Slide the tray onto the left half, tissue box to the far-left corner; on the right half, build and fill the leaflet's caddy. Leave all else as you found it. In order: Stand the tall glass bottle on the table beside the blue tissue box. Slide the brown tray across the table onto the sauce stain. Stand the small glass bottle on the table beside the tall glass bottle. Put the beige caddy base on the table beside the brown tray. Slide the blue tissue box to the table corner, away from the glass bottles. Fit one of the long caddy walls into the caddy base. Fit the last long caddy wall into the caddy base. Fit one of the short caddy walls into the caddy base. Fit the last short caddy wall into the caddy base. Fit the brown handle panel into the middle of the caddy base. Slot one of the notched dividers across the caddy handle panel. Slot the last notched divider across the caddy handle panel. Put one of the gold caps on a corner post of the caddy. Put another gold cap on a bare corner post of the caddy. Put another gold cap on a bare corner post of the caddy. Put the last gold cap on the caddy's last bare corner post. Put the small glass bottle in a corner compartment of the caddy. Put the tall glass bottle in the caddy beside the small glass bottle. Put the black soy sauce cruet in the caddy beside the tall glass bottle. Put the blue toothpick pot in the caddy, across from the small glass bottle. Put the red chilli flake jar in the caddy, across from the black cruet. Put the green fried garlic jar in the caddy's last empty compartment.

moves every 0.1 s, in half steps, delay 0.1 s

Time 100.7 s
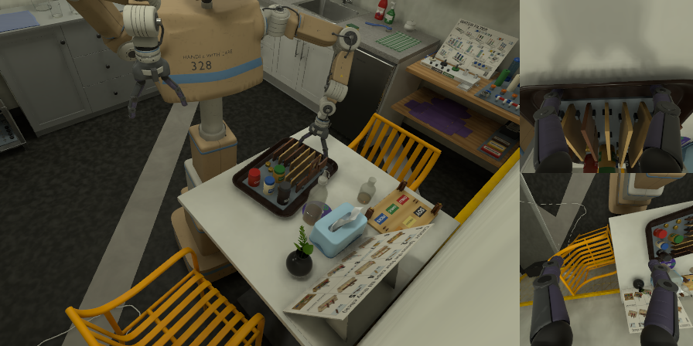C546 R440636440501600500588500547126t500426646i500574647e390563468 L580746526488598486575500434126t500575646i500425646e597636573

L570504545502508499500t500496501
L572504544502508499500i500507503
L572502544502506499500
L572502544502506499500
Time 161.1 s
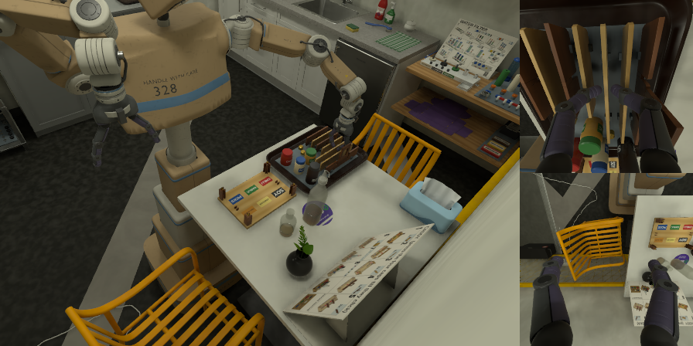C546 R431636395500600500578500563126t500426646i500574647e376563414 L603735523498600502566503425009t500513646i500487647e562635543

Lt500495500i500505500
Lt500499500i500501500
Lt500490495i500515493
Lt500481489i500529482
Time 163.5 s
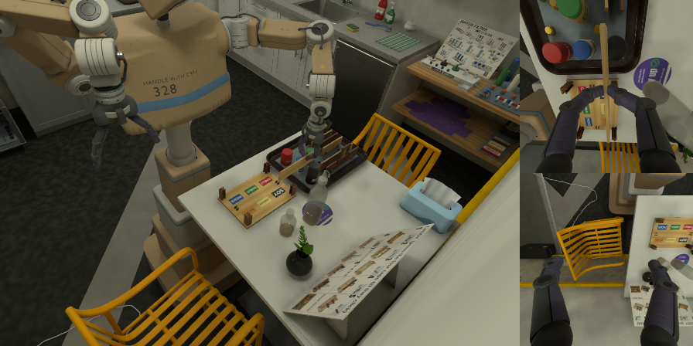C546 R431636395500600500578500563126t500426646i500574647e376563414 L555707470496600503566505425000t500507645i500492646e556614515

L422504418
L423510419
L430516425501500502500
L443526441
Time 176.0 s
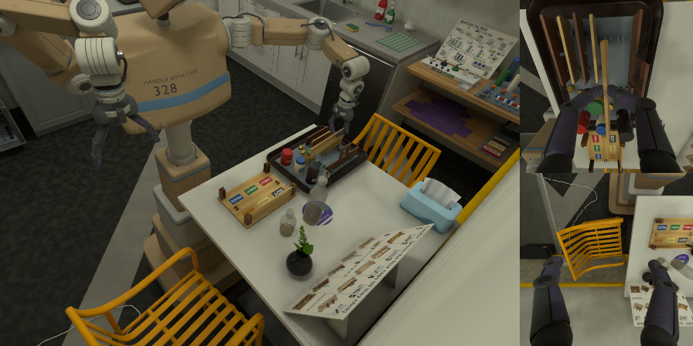C546 R431636395500600500578500563126t500426646i500574647e376563414 L591712518498600502566503425000t500507645i500491646e562622557

L383494475e497488514
L384494472
L385494468500500506500
L389494462
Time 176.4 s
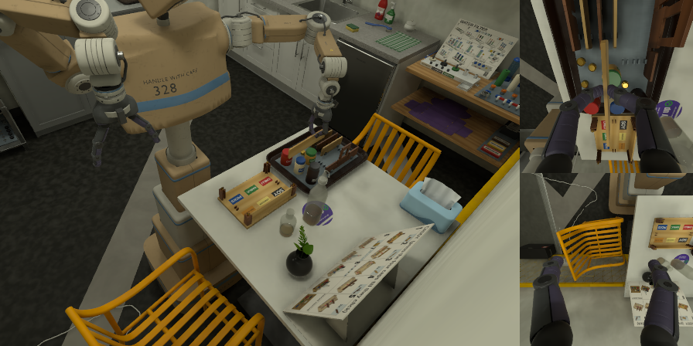C546 R431636395500600500578500563126t500426646i500574647e376563414 L568711512498600502566503425000t500507645i500491646e562620558

L389494457
L391496452500498504500e506488432
L392496450e505484418
L395496446e499492403
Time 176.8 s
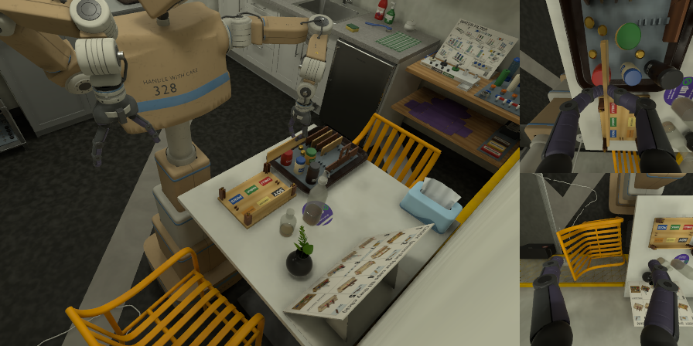C546 R431636395500600500578500563126t500426646i500574647e377563414 L547711503496600502567504425000t500507645i500491646e563619546

L396496444500500504500e492498397
L401498439
L405502438
L410506436
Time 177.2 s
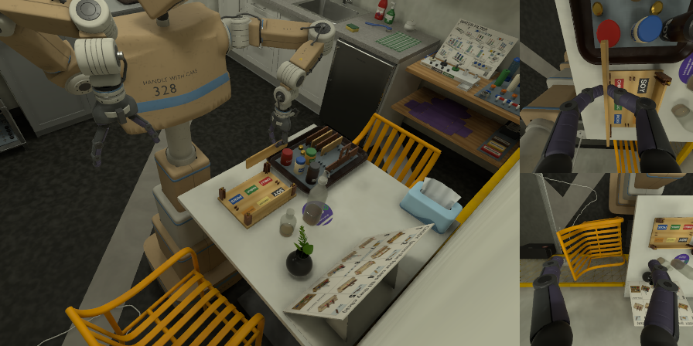C546 R431636395500600500578500563126t500426646i500574647e376563414 L527711491495600502567505426000t500507645i500491646e560619523

L421510440499500503500
L438514450
L458520468499500503500
L478524483
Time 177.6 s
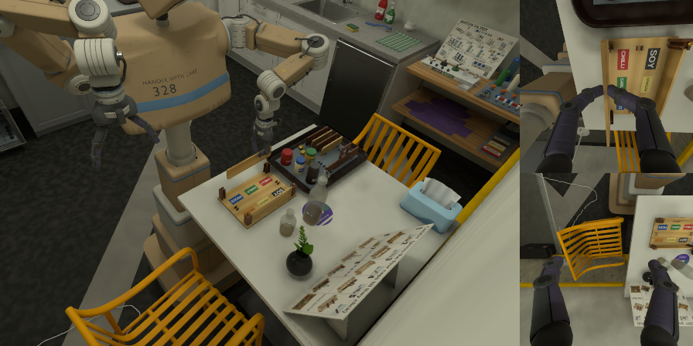C546 R430636395500600500578500563126t500426646i500574647e376563414 L512713479494600502567505426000t500507645i500491646e553623507

L492528497
L499522503
hold
hold
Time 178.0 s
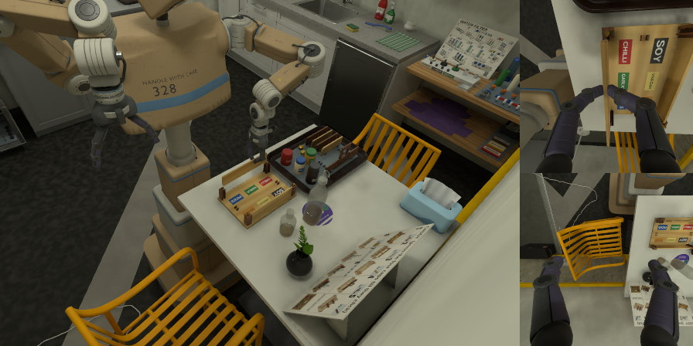C546 R431636395501600500578500563126t500426646i500574647e376563414 L510719478493600502567506426000t500507645i500491646e552626506

hold
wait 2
L502498504
L503498503
hold
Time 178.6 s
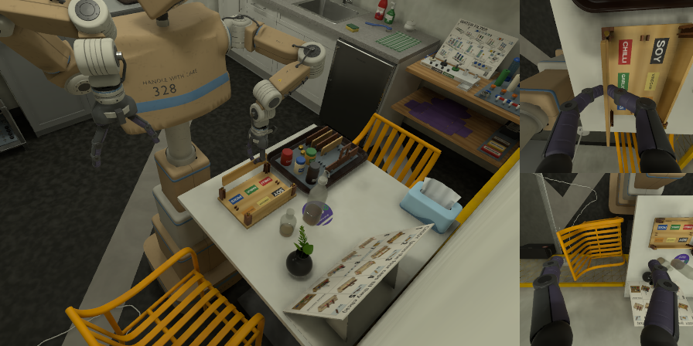C546 R431636395501600500578500563126t500426646i500574647e376563414 L511719478493600502566506425000t500507645i500491646e552626507

L499498503
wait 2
L499502503501500502500
L499506503503500503500
L501512502
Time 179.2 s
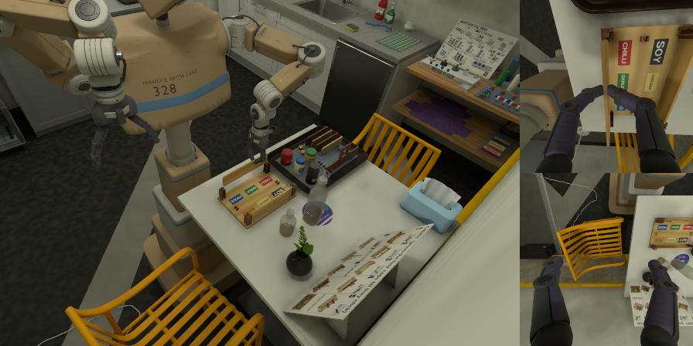C546 R431636395501600500578500563126t500426646i500574647e376563414 L511719478493600502566507426000t500507645i500491646e552627507

L501514502e496508495
L499516503e496508495
L499516503e496508495
L499514503
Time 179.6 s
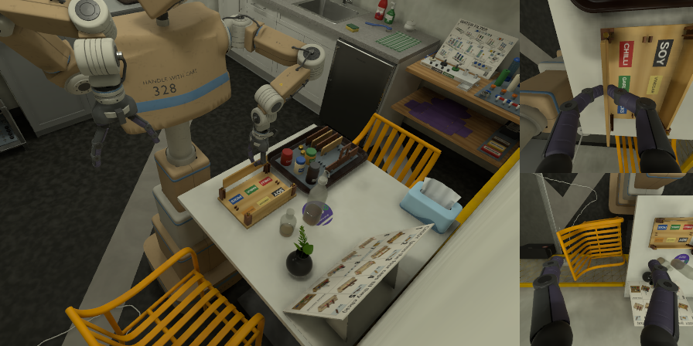C546 R431636395501600500578500563126t500426646i500574647e376563414 L511723478492600504566508426000t500507645i500491646e552629506

L499508503
hold
L499500503
hold
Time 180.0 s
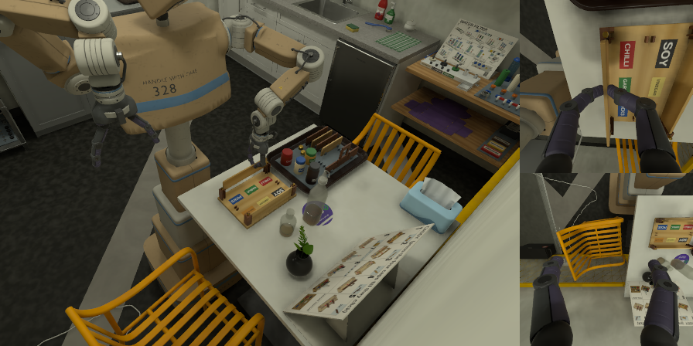C546 R431636395501600500578500563126t500426646i500574647e376563414 L511725478492600503566508426000t500507645i500491646e552630506

hold
L499512503
L499528503t500476486i500538473
L499536503
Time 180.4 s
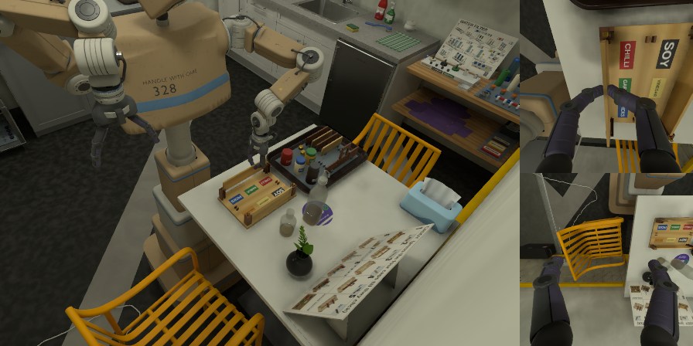C546 R431636395501600500578500563126t500426646i500574647e376563414 L511728478492600503566508426000t500507645i500492646e551632506

L499534503
L499528503
L499520503
L499510503
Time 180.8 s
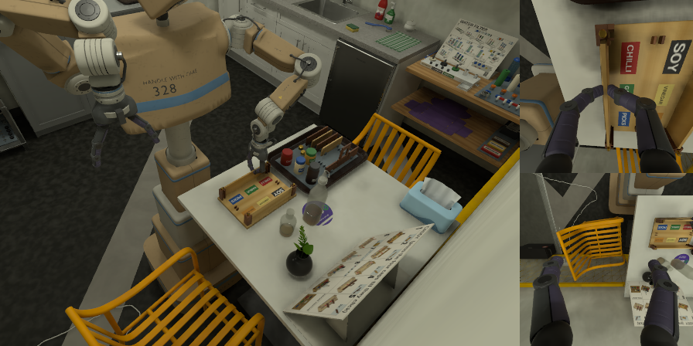C546 R431636395501600500578500563126t500426646i500574647e376563414 L511735478492600504566508426000t500507645i500492646e550636506

hold
hold
Lt500482490i500530481
Lt500494497i500511495
R499498503 Lt500501500i500499500
